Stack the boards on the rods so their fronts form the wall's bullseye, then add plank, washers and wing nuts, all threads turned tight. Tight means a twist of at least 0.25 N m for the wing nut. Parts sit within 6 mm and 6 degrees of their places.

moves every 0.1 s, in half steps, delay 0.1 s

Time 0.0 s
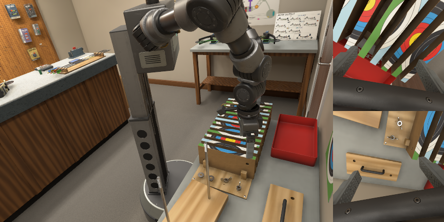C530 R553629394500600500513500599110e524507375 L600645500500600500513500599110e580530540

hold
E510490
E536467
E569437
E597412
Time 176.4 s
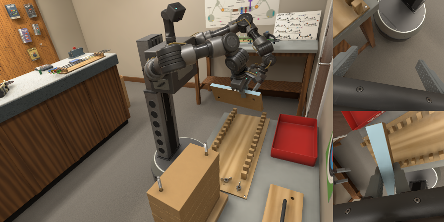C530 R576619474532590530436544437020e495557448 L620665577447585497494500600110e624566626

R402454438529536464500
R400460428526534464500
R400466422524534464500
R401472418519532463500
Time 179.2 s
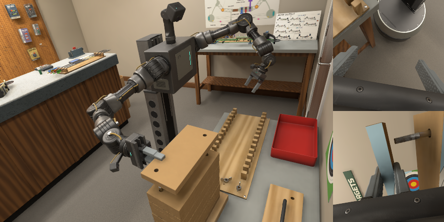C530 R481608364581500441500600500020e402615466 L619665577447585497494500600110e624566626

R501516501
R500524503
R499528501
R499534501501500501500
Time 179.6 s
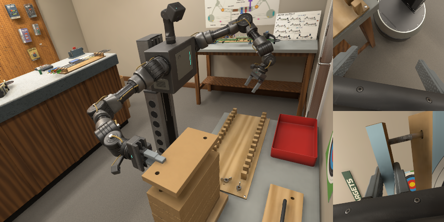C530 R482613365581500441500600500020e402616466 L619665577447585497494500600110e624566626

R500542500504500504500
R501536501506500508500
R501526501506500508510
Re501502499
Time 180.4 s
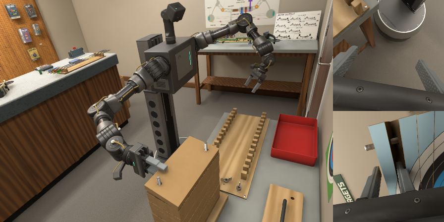C530 R481621365581507441495600504030e402616466 L619665577447585497494500600110e624566626

hold
hold
hold
R501498504
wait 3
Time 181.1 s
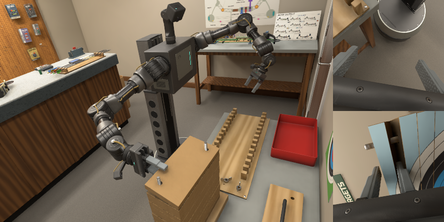C530 R482620365581507441495600504030e402616466 L619665577447585497494500600110e624566626

R482496513
R465492527
R467480540501502501500
R491464541500502503503
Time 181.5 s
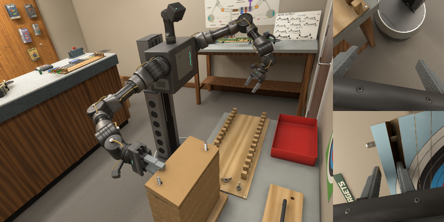C530 R478620368580507441495600504030e398617471 L619665577447585497494500600110e624566626

R541446529502502507500
R586436517504502510500e522470466
R619434507506504511500
R623442503506506514500
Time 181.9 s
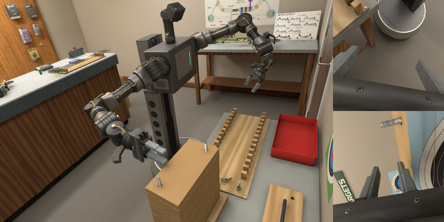C530 R488609374579512440490599506033e400611466 L619665577447585497494500600110e624566626

R624450501506506517500
R624458501506506517500
R630470498507506515500
R636482498507506515500
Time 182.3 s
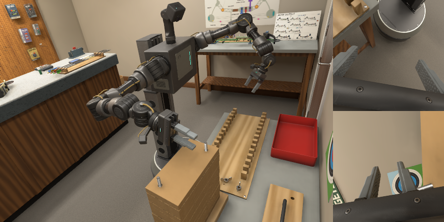C530 R513599373574523437480597511033e415598452 L619665577447585497494500600110e624566626

R637500497506508517500
R633516498504508516500
R629536497506508517500e620448460
R622556496507506515500e624454467
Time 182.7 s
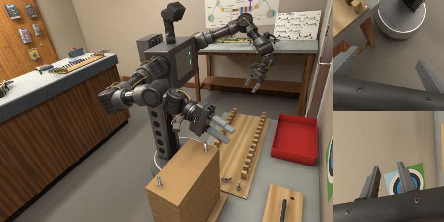C530 R540600373568533435470594516033e439586441 L619665577447585497494500600110e624566626

R607578496507506515500
R593598496507506515500
R576614496506508517500
R562624496504508516500
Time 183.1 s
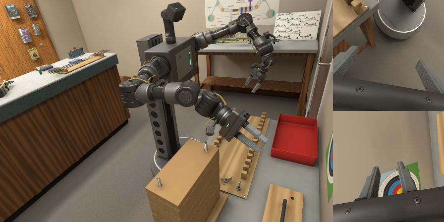C530 R560614372562543435462590522033e456582438 L619665577447585497494500600110e624566626

R547632498504506516500e585528496
R535638498507506515500e581534500
R523638497507506515500e575540503
R514640500507506515500
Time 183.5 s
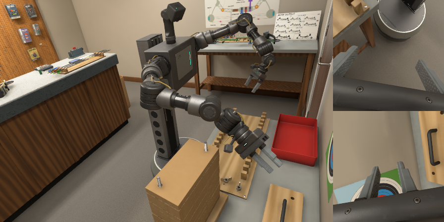C530 R571639371554552434453584527033e475587437 L619665577447585497494500600110e624566626

R508632500504506513500
R504624501503504508500
R500596500501502504500
R497566500
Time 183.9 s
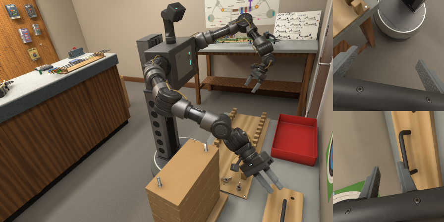C530 R573669371546559434447578533033e488601439 L619665577447585497494500600110e624566626

R500532500
hold
R500500500
hold
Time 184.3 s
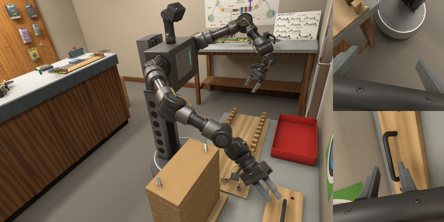C530 R573675371546559434447578533033e490604439 L619665577447585497494500600110e624566626

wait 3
R499498499
hold
R499500499
hold
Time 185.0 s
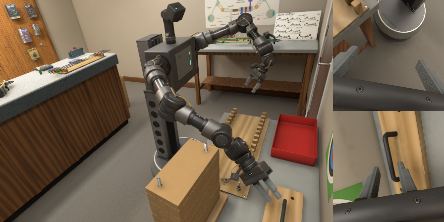C530 R573675371546559434447578533033e490604439 L619665577447585497494500600110e624566626

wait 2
R514518480500500503500
R528538460
R533546454
R526538461
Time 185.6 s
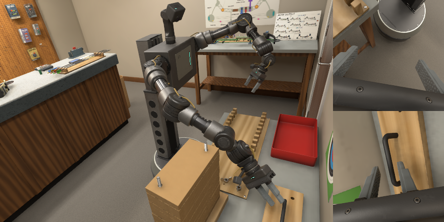C530 R577680366545560434446577533033e500611443 L619665577447585497494500600110e624566626

R515520476
R508508489
hold
hold
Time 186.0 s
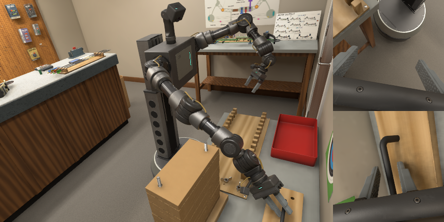C530 R579684361545560434446577533033e507616448 L619665577447585497494500600110e624566626

hold
R500500500500500500467
hold
hold
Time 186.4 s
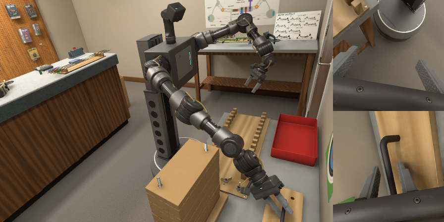C530 R580684361545560434446577533021e508617448 L619665577447585497494500600110e624566626

hold
hold
hold
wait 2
R499476501
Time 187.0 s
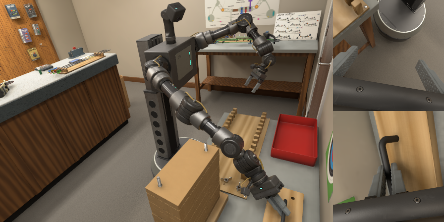C530 R580684361546560434446577533012e508617448 L619665577447585497494500600110e624566626

R496452501
R486418500e456426465
R475398503
R463382503500502497500
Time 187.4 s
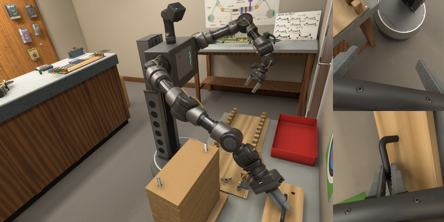C530 R577671361545560434446577533012e500604442 L620665577447585497494500600110e624566626

R459376505
R455374503500504500500
R452374503
R448376505e433430491
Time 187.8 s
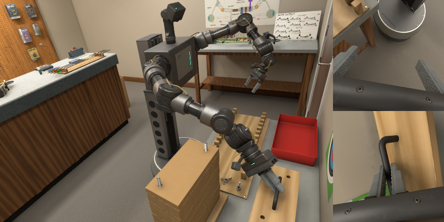C530 R569647362544560433446577534012e485589438 L619665577447585497494500600110e624566626

R442380505500502500500e431436497
R438384506500504500500e432444501
R434384505e434452502
R429390507501504499500e429462507
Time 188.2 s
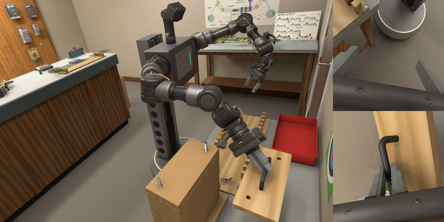C530 R556624363542560432447577535012e471578438 L619665577447585497494500600110e624566626

R421394507e429466507
R412402507e428472508
R405408508500502500500
R397420508500504500500
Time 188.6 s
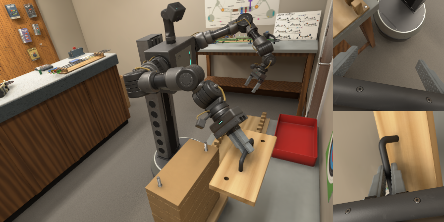C530 R539605365542560432448577536012e456572439 L619665577447585497494500600110e624566626

R390432510
R381450510500504500500
R377468511
R380488511
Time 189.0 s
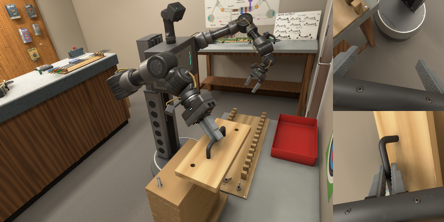C530 R520595367540560431448577537012e444573441 L619665577447585497494500600110e624566626

R390502510499502499500
R415510507
R441512506500502500500
R472504503
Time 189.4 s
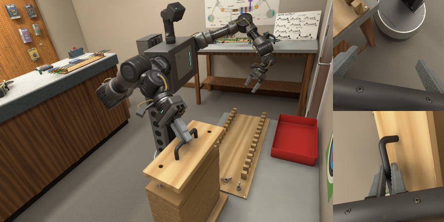C530 R500596368540560430449577537012e429583445 L619665577447585497494500600110e624566626

hold
R501496501
hold
hold
